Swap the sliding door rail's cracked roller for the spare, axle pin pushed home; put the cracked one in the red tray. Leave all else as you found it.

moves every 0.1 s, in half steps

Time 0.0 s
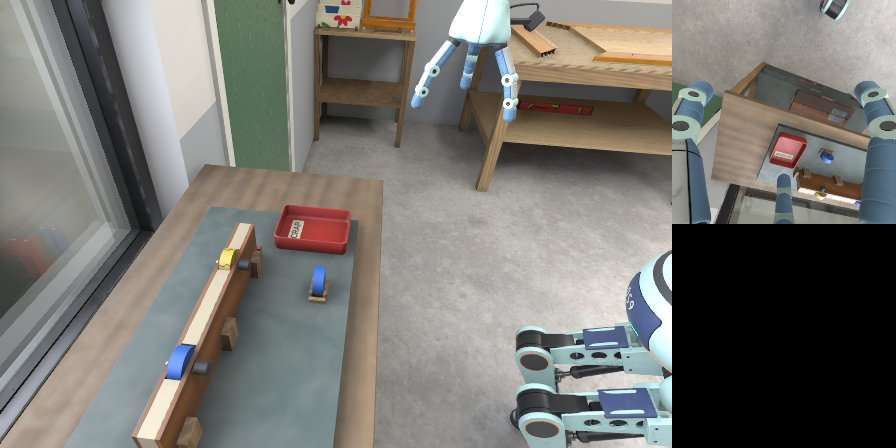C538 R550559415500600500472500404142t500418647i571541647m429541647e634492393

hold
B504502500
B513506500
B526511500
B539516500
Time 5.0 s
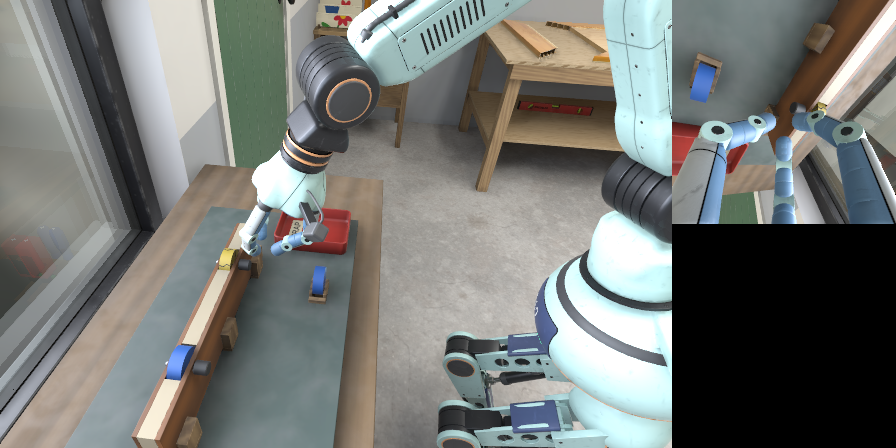C538 R473594360463593504408462510020t500482646i516509647m484509647e572497375

R489540491
R482548488
R480538492
R481516496
R488504501
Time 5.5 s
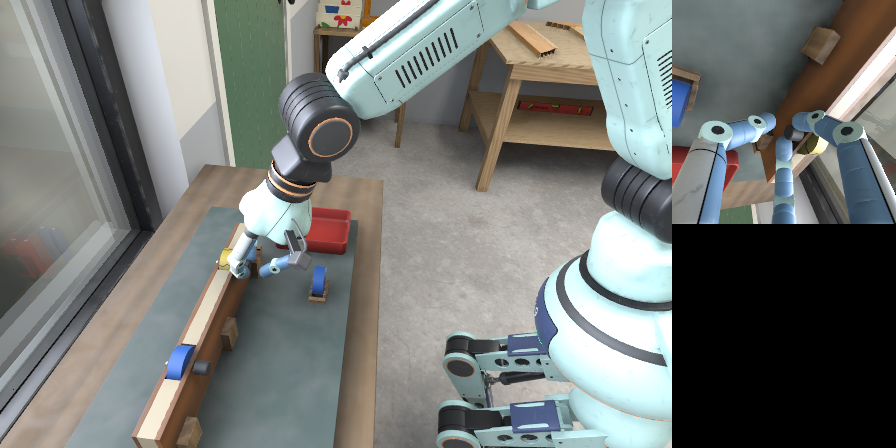C538 R468602358463593504408463510021t500482646i516509647m484509647e565502373

hold
hold
hold
Rt500504499i495497498m505497498
Rt500508497i489494495m511494495
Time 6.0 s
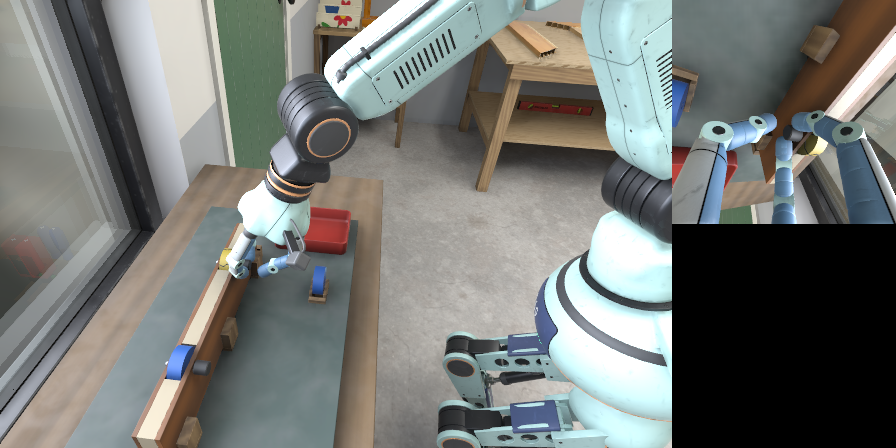C538 R468603358463593504408462510017t500484646i515508646m486508646e564502373

Rt500512494i484491491m516491491
Rt500507496i487493493m513494493
Rt500508496i481492489m518492489
Rt500508496i478492487m521492487
hold
R503500501
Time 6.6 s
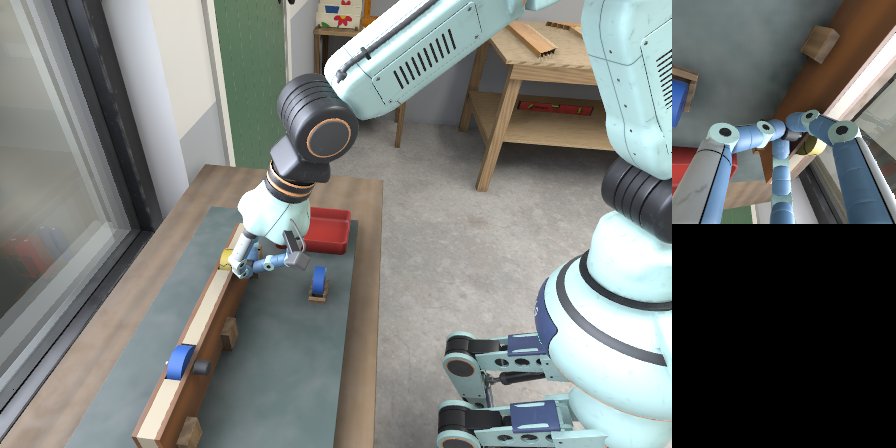C538 R468603358463593504408462510007t500493642i513503645m487503644e564502373

R509500499
R516500499m521493487
R523500498
R528500498
R532500497i478493487
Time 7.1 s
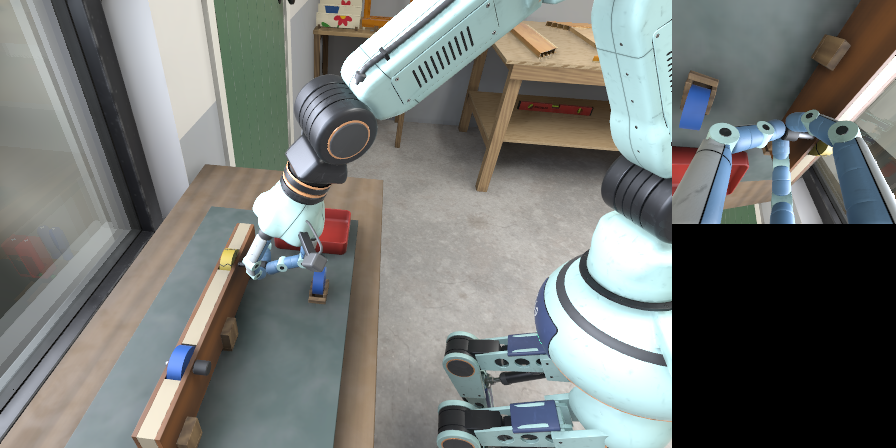C538 R473603357462593504408462510007t500493642i513503645m487503644e568500373

R534500496
R529498497m522493487
R522500497
hold
R503500501
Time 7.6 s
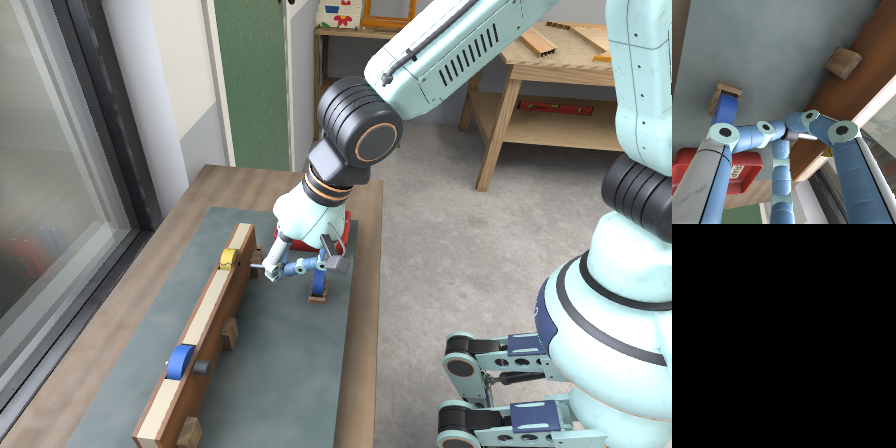C538 R479603357462593504408462510007t500493642i513504645m487503644e572497374

hold
hold
R501502497499498496500i478494487m522494487
R500504493500498490500
R499506488499500484500
R499510484498502477500
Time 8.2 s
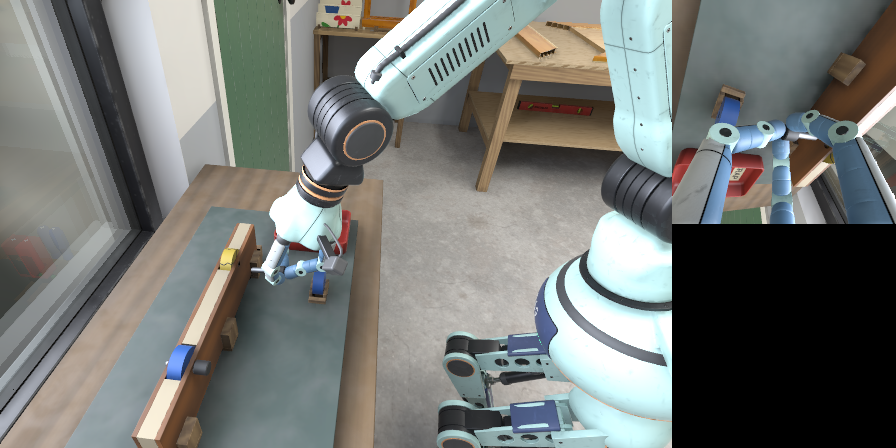C538 R480603355469595503405469510007t500493642i513504645m487503644e570499373

R499516481497500471500
R500520476497500468500
R501524477497500471500
R502530482497500475500i477494486
R500536490499500484500
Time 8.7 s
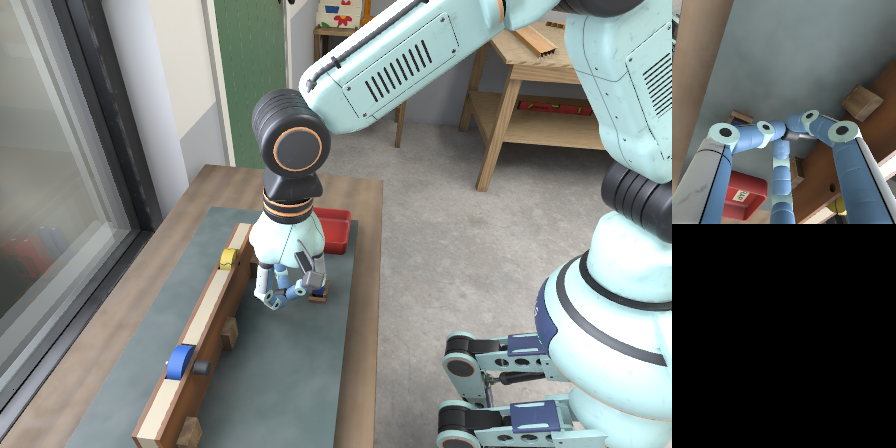C538 R481609349496600501401496510007t500493642i513504645m487503644e558508369

R501538494499500491500m523494486
R501532497499500496500
R500522500t500505497i483494490m517494490
R500510500t500502499i494498497m506498497
R500504500t500498500i501501500m499501500
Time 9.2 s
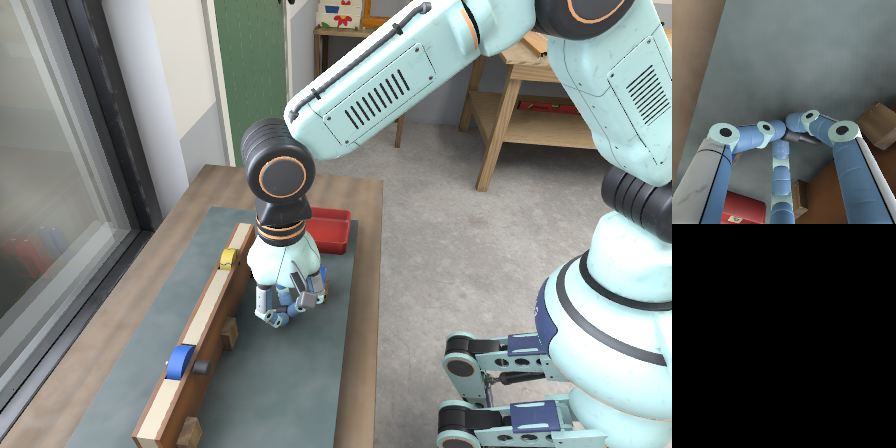C538 R481617349500600500401500510007t500493642i513504645m487503644e553512368

Rt500496500i502502500m497502500
Rt500495500i504503500m496503500
Rt500488503i508507501m493507501
Rt500488504m494507502
Rt500490503i504505501
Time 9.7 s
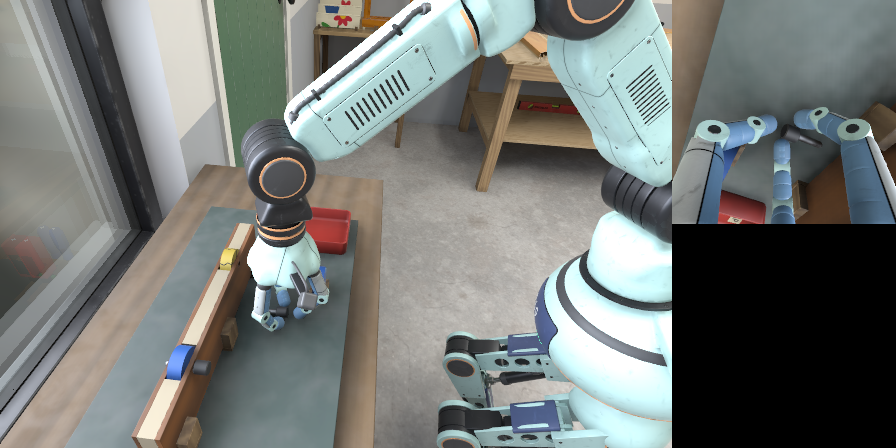C538 R481617349500600500401500510027t500481644i521510646m480510646e553512368

Rt500494502m498503501
hold
Rt500498501
hold
hold
R500490500t500498500i502502501m498501500
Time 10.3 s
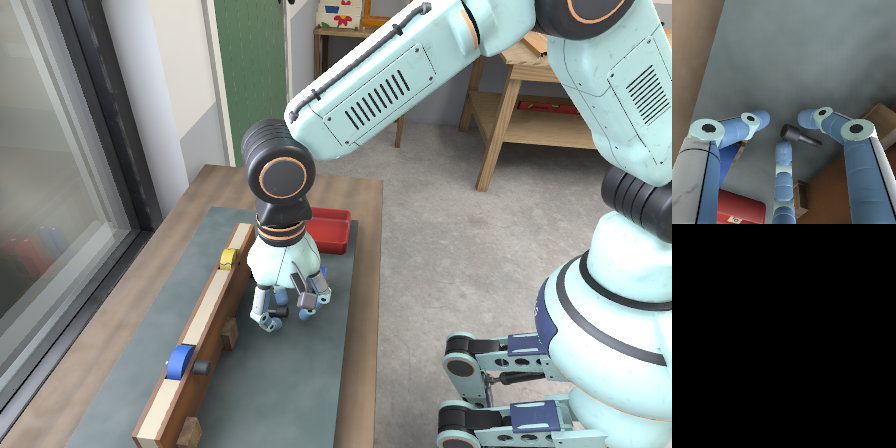C538 R481617349500600500401500510034t500475647i522512646m478512646e553512368

R500474500
R496450501m499501500
R492432503
R485422506
R480428509
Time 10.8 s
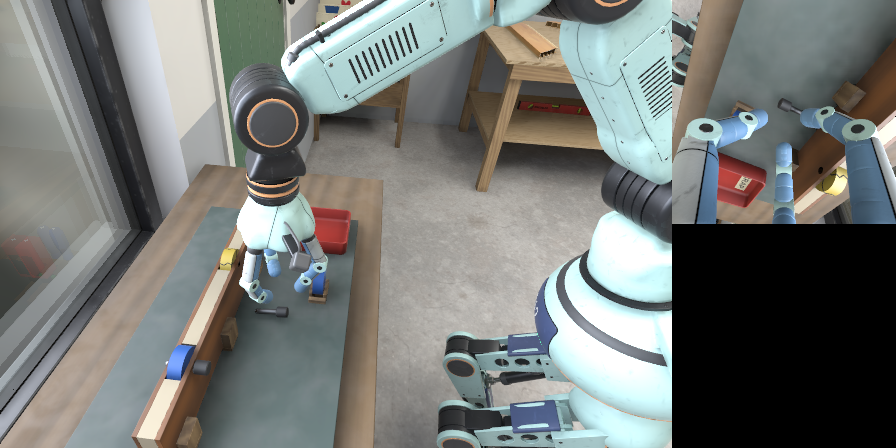C538 R478600350500600500401500510038t500473647i523514647m477513646e557508369

R481448508
R486470505
R492486503
hold
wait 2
Rt500497501i502501501m497502501
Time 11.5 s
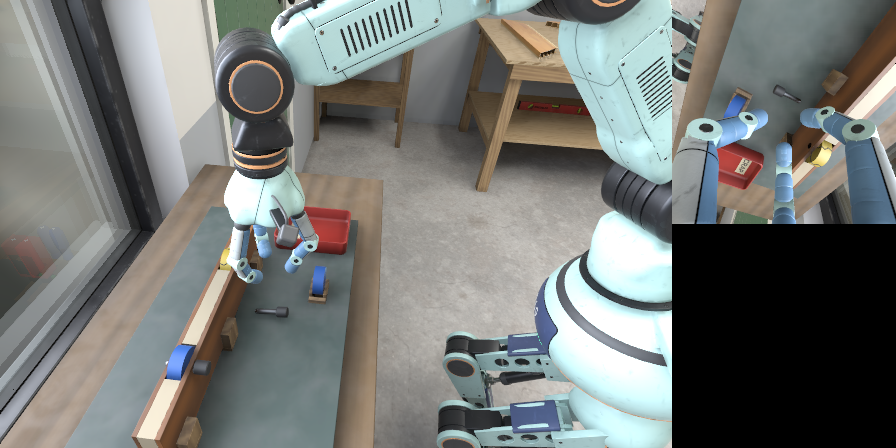C538 R476594351500600500401500510038t500473647i524514647m477513646e557508370

Rt500484504i514508504m486508504
Rt500464505i530517504m470517504
Rt500455500i540523500m464521501
Rt500464496i534519496m466520496
Rt500480495
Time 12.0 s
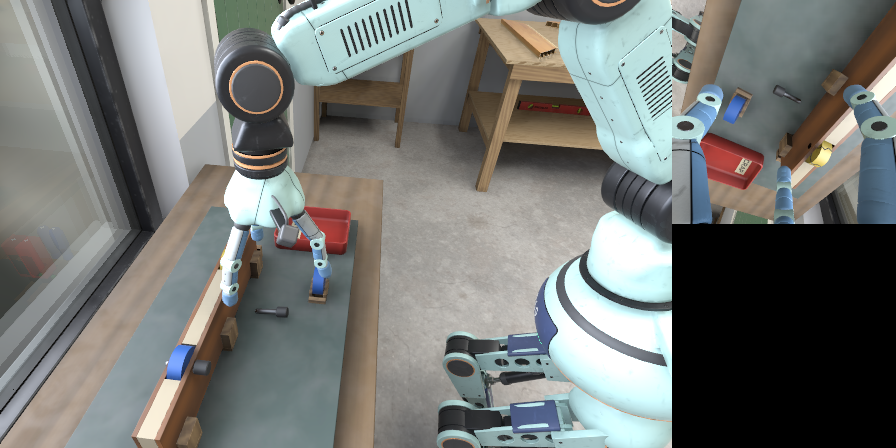C538 R476594351500600500401500510137t500423648i566538649m435538649e557508370

hold
Rt500497499
Ri501501499
hold
Rt500513500i490494500m510494500
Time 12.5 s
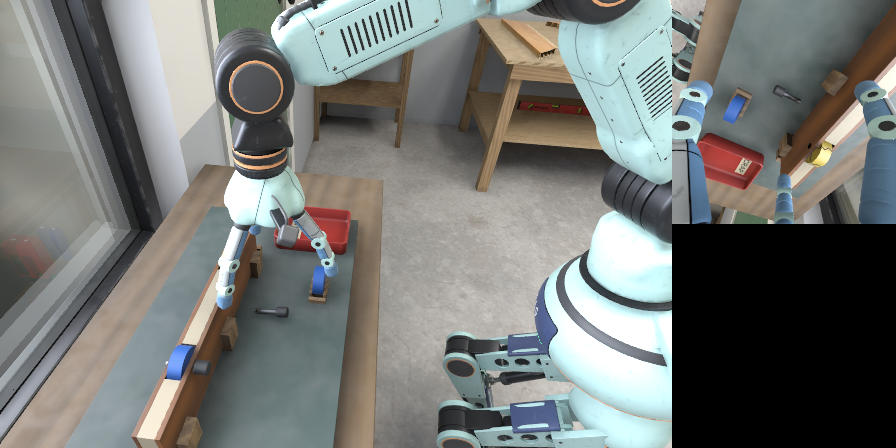C538 R476594351500600500401500510142t500418647i570541647m430541647e557508370

R498500501i490494500
R494500502t500510499i491495499m509495499
R491500504t500506499i492496499m508495499
R486498507t500506500i491495500m509495500
R481498508t500505500i490494500m510494500
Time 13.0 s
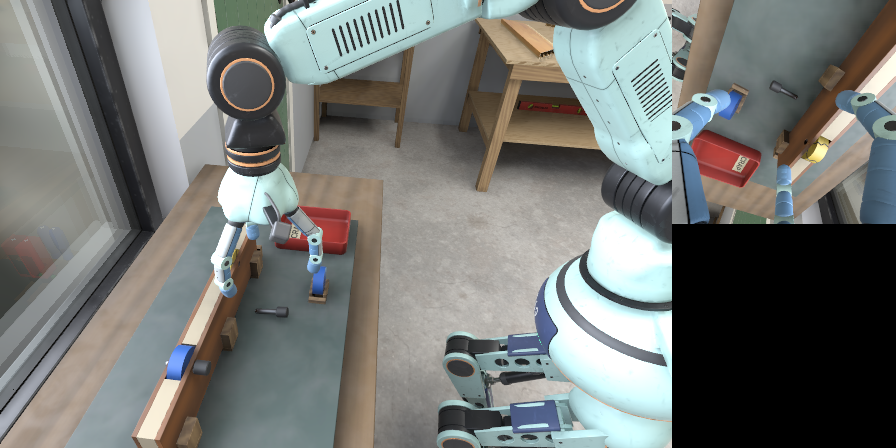C538 R473594352500600500401500510110t500435647i554531647m446531647e555510370

R477498509t500506500i490494500m510494500
R474498511t500507500i490494500m510494500
R470498513t500508500i490494500m510494500
R466496514t500508500i490494497m510494497
R466498514t500508500i490494493m510494493
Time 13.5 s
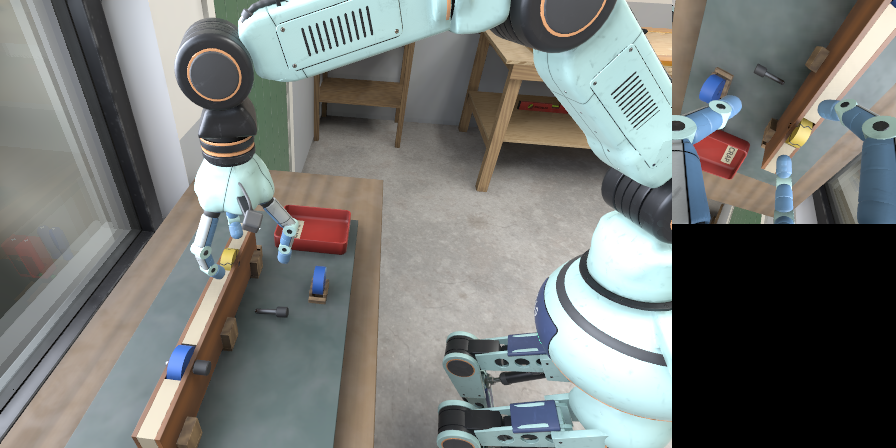C538 R465593355500600500401500510078t500446647i538522645m462522645e550515370

R469498514t500509500i489494488m511494488
R472498512t500509499i489494489m511494489
R475498510t500512493i491495493m509495493
R480498509t500512489i497498497m503498497
R485498506t500512488i498499499m502499499
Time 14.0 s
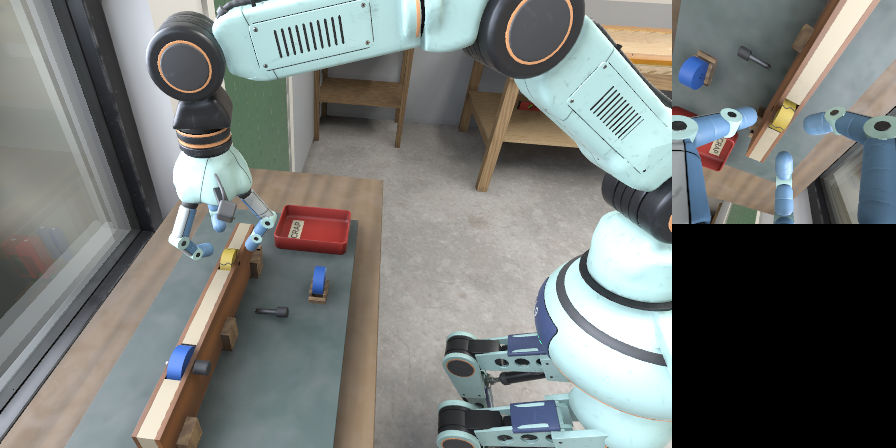C538 R459592358500600500401500510046t500465638i525514633m475514633e544522370

R489500505t500510494
R492500503t500504502i494497498m506497498
Rt500494505i499499500m501499500
Rt500498499
Rt500502495i502501501m498501501
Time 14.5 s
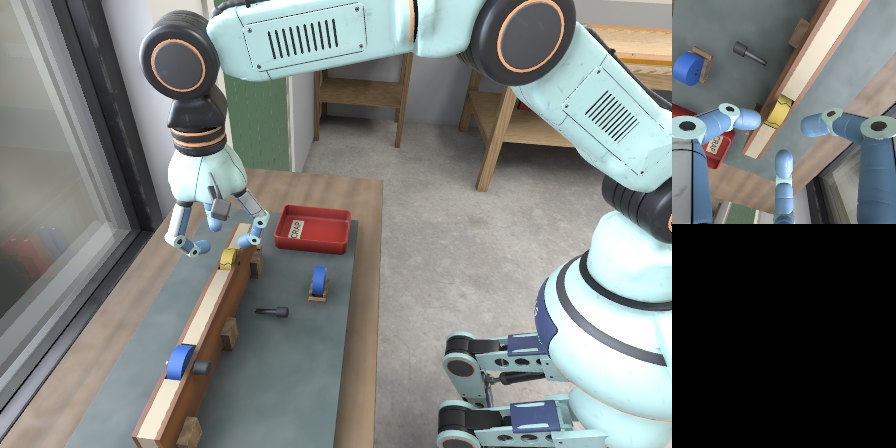C538 R457592359500600500401500510041t500468636i523513632m477513632e543524370

Rt500505495
hold
R500504500t500503499i499500499m501500499
R501510502i500501500m500501500
R503520501t500501500i501500500
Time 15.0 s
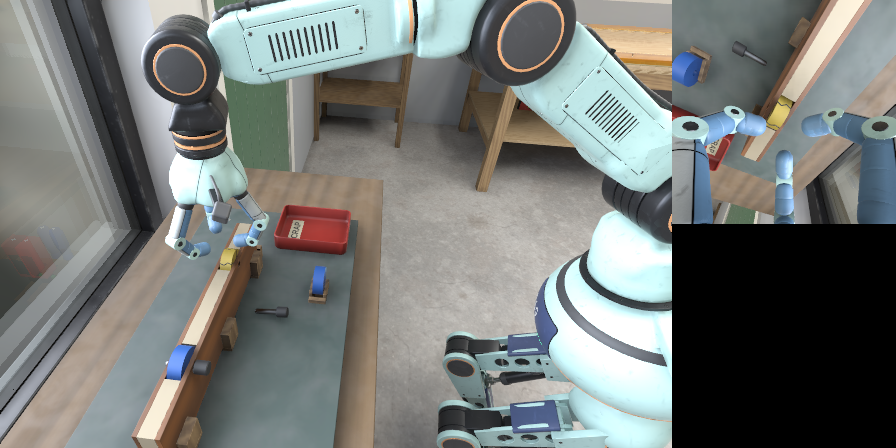C538 R457594359500600500401500510038t500473632i523514632m477514632e543524370

R504532499i501500500m499500500
R502536499
R500528500
R500514500
hold
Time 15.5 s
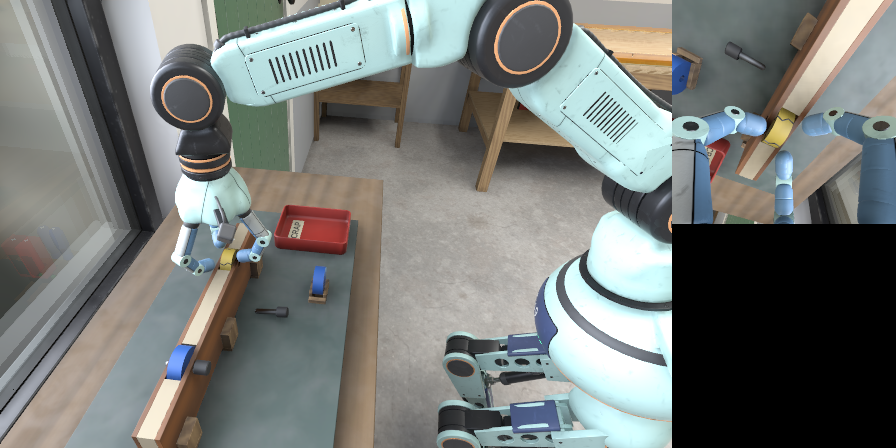C538 R458601359500600500401500510039t500473632i524514632m476514632e542525371

hold
R500500500
Rt500503499i497498499m503498499
Rt500501500i500500501m500500501
Rt500502499i497498499m503498499
Rt500504501i497498501m503498501
Rt500511500i490494500m510494500
Rt500510501i490495501m510495501
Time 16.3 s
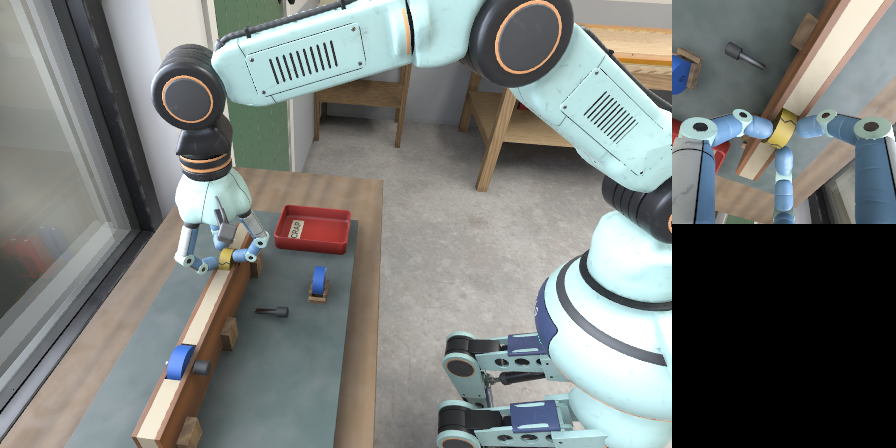C538 R458601359500600500401500510023t500481633i517510633m483510633e542525371

Rt500510500i491495500m509495500
Rt500499498i499499497m501499497
Rt500501495i497496494m503496494
R500502500t500504494i494494492m506494492
R500488500t500505496i495495496m505495496
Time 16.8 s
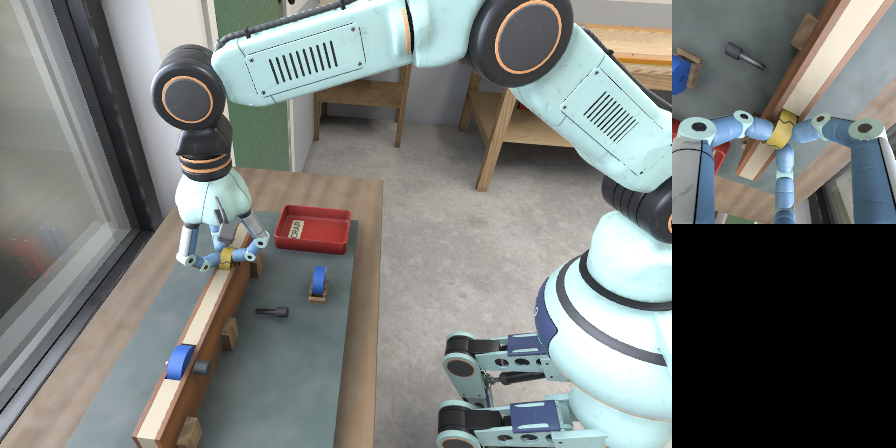C538 R458600359500600500401500510018t500480631i513509630m487509630e542525371

R500474500t500507497i495495497m505495498
R500462500i496495498
R501456502m504494497
R506454508i497494498
R513460518
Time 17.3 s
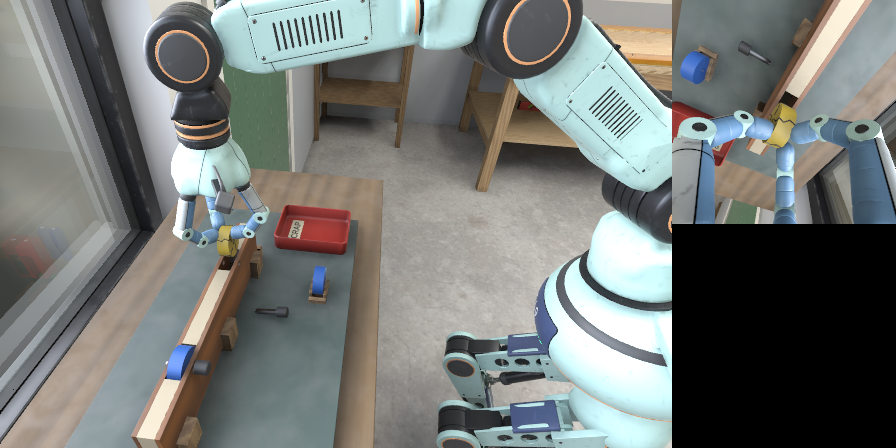C538 R459589360500600500401500510017t500480632i512508631m488508631e544522371

R526484538
R541508556
R553520573i498493497m503493496
R559526581
R561528582
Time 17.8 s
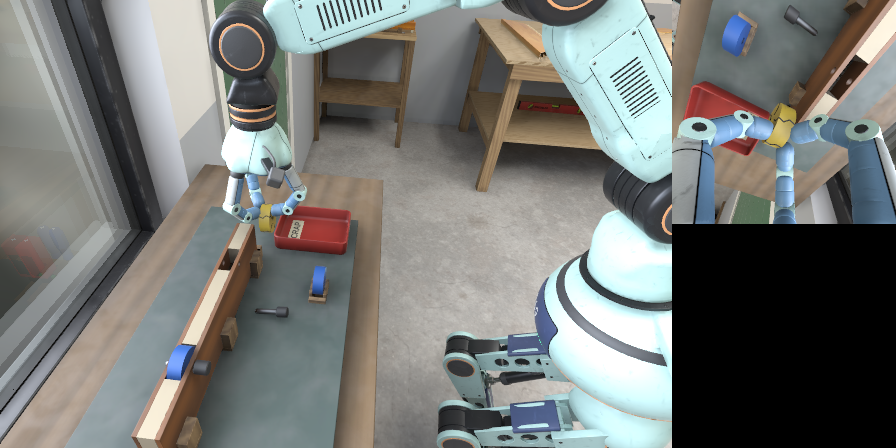C538 R472593378500600500401500510017t500480632i512508631m488508631e554511379

R562528583
R557528579i499493498m502493497
R553528573
R539526553
R524522532
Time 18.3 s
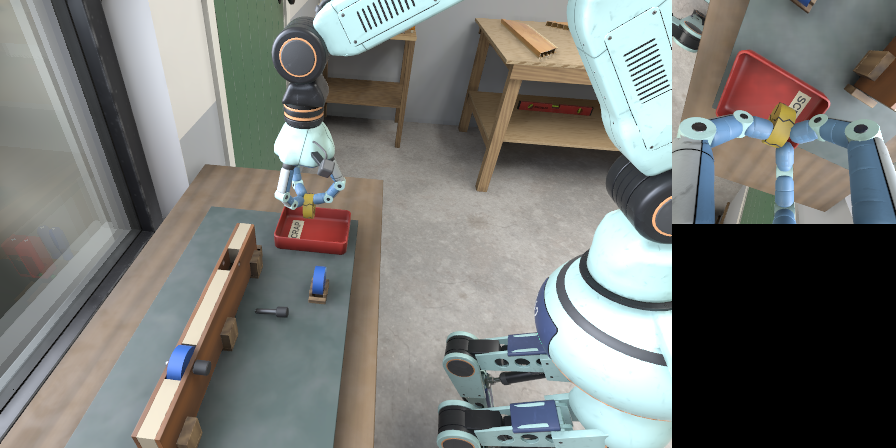C538 R485601396500600500401500510016t500480632i512508631m488508631e564503386

R511516516
R505510507
R501506502
Rt500508495i500493498m501493497
hold
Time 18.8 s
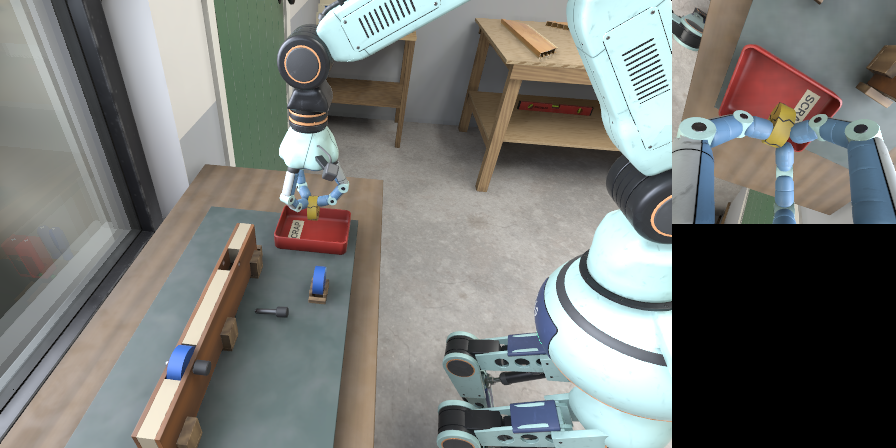C538 R486603397500600500401500510017t500480632i512508632m487508631e564503387

hold
R500508500499500503500
R500520500
R501530502501500504500
R501536502500500507500
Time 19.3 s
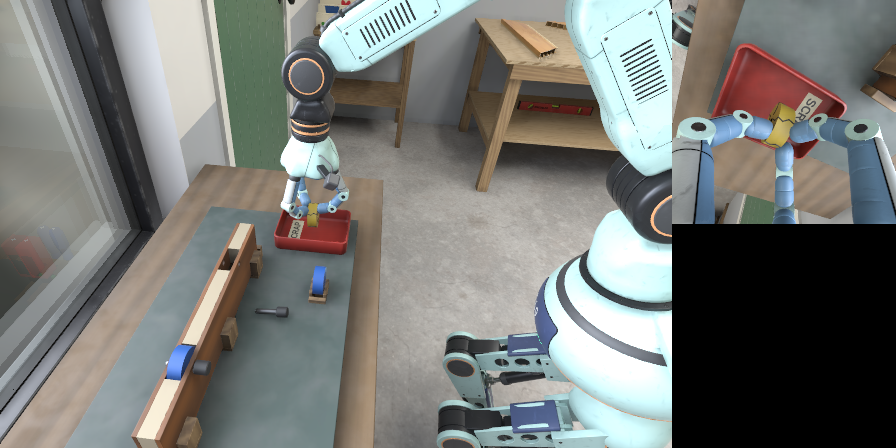C538 R486608398497600500401497510017t500480632i512508632m487508631e563504387

R502530499
R502520499t500506496i499496498m502496498
Rt500502499i500498500m500498500
R500504500t500499500i501501500m499500500
Rt500497500i503502500m497502500
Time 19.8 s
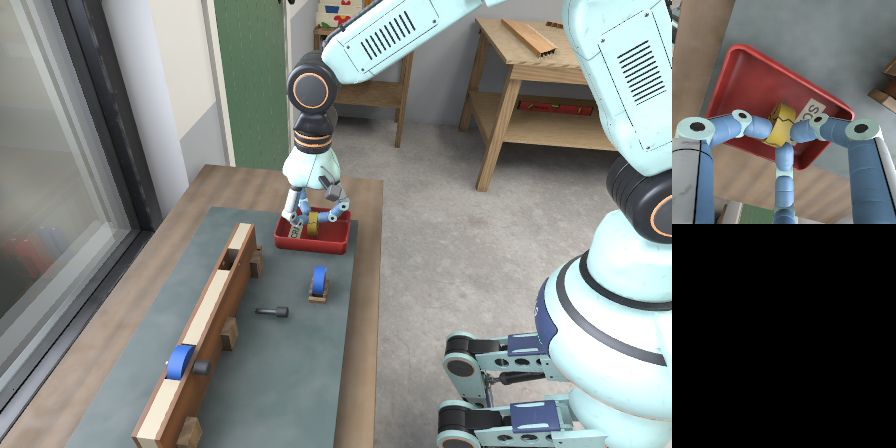C538 R486612397496600500401496510019t500478633i513508632m487508632e562504387

Rt500495500i505503500m495503500
Rt500491501i511505500m490506500
Rt500496500i509504501m492504501
hold
hold
